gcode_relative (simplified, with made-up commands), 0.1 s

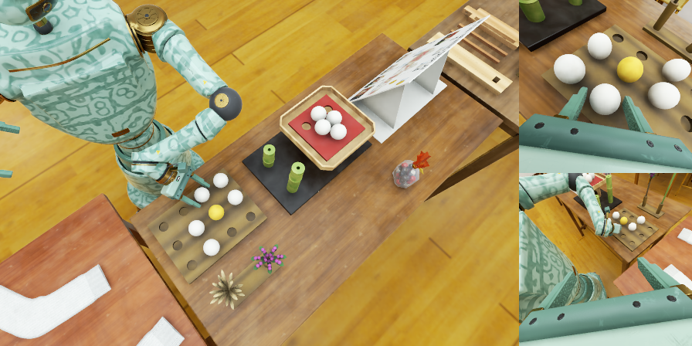R 311 -181 329, 20 71 -68, 97 -25 2, 110. L 487 173 22, 51 50 -70, 71 -71 1, 64. Base. Camera 847 219 945, -35 16 -92, 43 90 0

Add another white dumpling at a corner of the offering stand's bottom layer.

T2 G91 G1 X-0.1 Y0.7 Z-0.4 A0.0 B0.0 C0.0 S45.9
